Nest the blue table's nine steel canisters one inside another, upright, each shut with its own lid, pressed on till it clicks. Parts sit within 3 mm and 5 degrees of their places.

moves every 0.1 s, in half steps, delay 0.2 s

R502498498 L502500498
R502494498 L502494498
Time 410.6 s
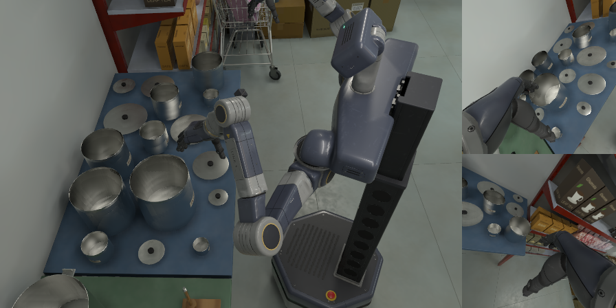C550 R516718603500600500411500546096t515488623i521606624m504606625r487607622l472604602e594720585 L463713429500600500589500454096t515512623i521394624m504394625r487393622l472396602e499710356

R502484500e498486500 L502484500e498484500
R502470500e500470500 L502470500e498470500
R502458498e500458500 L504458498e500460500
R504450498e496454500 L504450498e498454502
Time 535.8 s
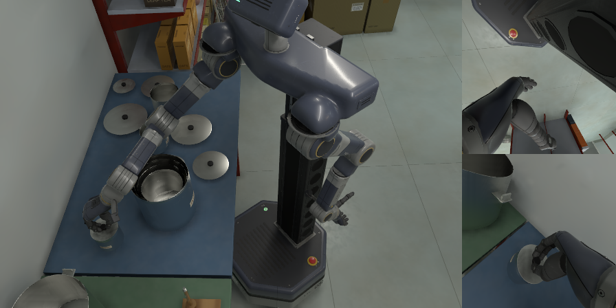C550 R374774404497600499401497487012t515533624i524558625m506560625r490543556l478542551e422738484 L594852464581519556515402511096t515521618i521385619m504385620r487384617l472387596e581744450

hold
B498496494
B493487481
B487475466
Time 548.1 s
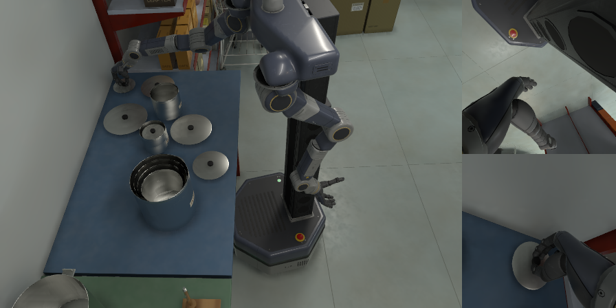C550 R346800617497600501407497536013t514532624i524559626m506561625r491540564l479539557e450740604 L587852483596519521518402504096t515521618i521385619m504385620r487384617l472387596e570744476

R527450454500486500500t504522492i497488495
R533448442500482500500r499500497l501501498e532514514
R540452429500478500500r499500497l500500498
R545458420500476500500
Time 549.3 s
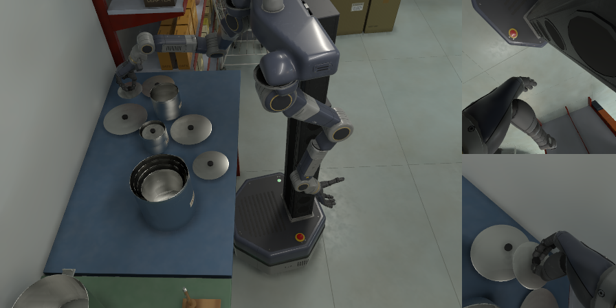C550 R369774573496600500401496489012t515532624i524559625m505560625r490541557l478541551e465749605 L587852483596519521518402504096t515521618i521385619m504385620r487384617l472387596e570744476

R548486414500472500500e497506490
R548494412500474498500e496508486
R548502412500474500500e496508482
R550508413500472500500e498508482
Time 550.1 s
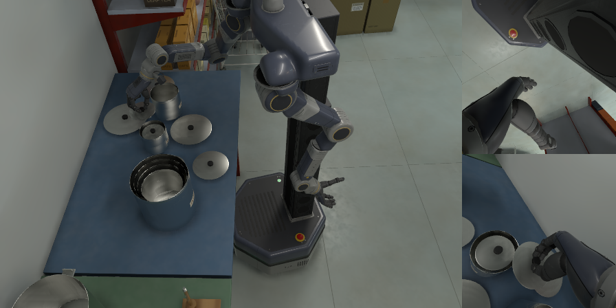C550 R391773531497600499415496447012t515532624i524559625m505560625r490542556l478542550e463752599 L587852483596519521518402504096t515521618i521385619m504385620r487384617l472387596e570744476

R527506454500484500500
R518504468498490500500
R510502483
hold
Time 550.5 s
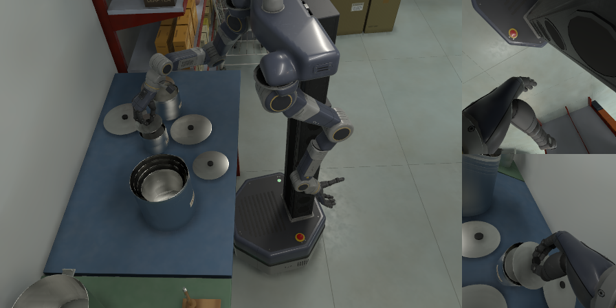C550 R396774521497600498422497438012t515532624i524559625m505560625r490542556l478542550e462753595 L587852483596519521518402504096t515521618i521385619m504385620r487384617l472387596e570744476

hold
hold
hold
R506506501t502522492m501490495r499501500
R510516501
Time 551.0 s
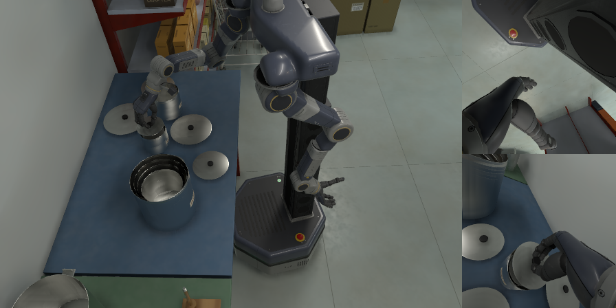C550 R397775519498600497422497437012t515532624i524559625m505560625r490542556l478542550e462753595 L587852483596519521518402504096t515521618i521385619m504385620r487384617l472387596e570744476

R508518499
R504516500
R502514500
R502514500t501516495i498491497m499493496
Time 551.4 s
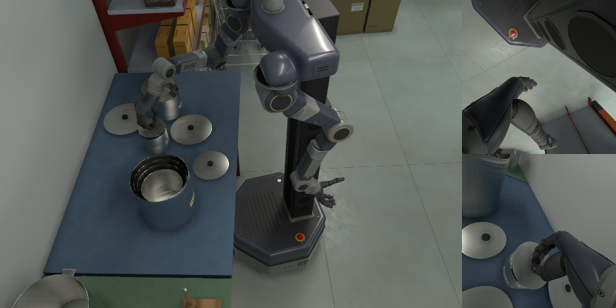C550 R398778519498600497422496437012t515532624i524559625m507560625r490543556l478542550e465755595 L587852483596519521518402504096t515521618i521385619m504385620r487384617l472387596e570744476

R502514500
R502512500
R502518500t503518494i498490497m500491496
R500522500502500500500t503520493i498489496m500490496
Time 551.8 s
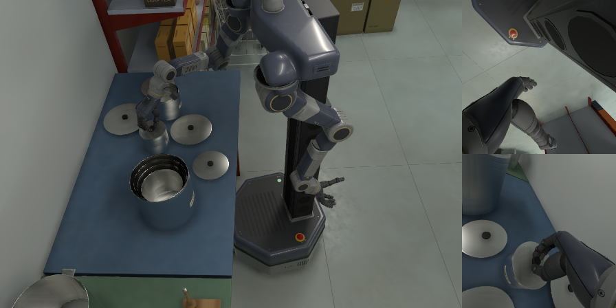C550 R398780519497600497422496437013t514532624i524559625m506561624r490543556l478542550e466756594 L588852483596519521518402504096t515521618i521385619m504385620r487384617l472387596e570744476

Rt504522492i498488495m500489495
Rt503522492m500490496
R500512500i498488496
R500506500
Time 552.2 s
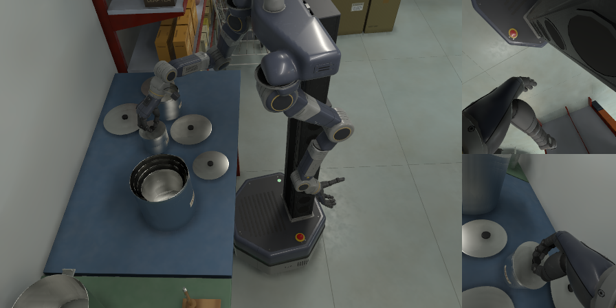C550 R398781519497600497422496438012t514533624i524559625m506561625r490543556l478542550e466756594 L588852483596519521519402504096t515521618i521385619m504385620r487384617l472387596e570744476

R502498500e495496505
R502488500
R502480500
R502472498
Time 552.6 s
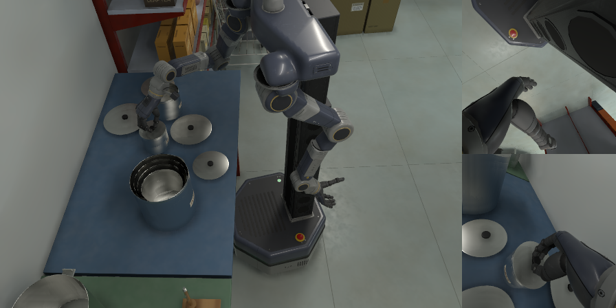C550 R398780519498600498422497437012t514533624i525559626m507561625r490543556l478542550e465755595 L587852483596519521518402504096t515521618i521385619m504385620r487384617l472387596e570744476

R502470500
R502474500
R502482500
hold
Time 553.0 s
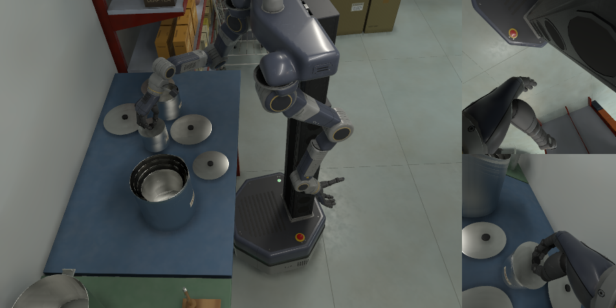C550 R398775519497600498422497437012t514533624i525559626m507561625r490543556l478542550e463754595 L587852483596519521518402504096t515521618i521385619m504385620r487384617l472387596e570744476

hold
hold
hold
hold
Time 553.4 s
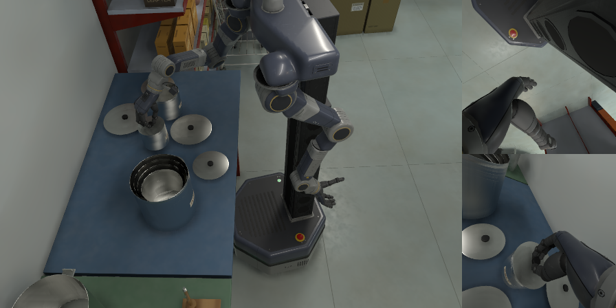C550 R398774519497600498422497437012t514533624i525559626m507561625r490543556l478542550e462754595 L587852483596519521518402504096t515521618i521385619m504385620r487384617l472387596e570744476

hold
R503486506
R503474512
R504464518
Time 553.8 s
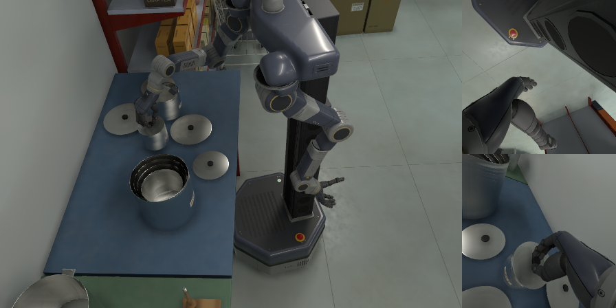C550 R399773520497600498422497437012t514533624i525559626m507561625r490543556l478542550e462753595 L587852483596519521518402504096t515521618i521385619m504385620r487384617l472387596e570744476

R505454524
R506440532
R507432537t504522492i497488495m499489495e481472526
R508428549e484468532
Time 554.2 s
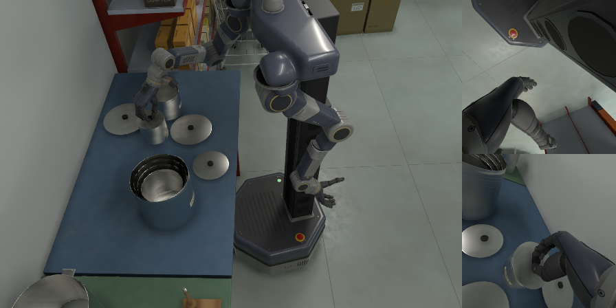C550 R399765524497600498422496437012t514533624i525559626m507561625r490543556l478542550e460751598 L587852483596519521518402504096t515521618i521385619m504385620r487384617l472387596e570744476

R509428559e490472535
R512438567e502478536
R513452573e517486536
R512468581e530494535
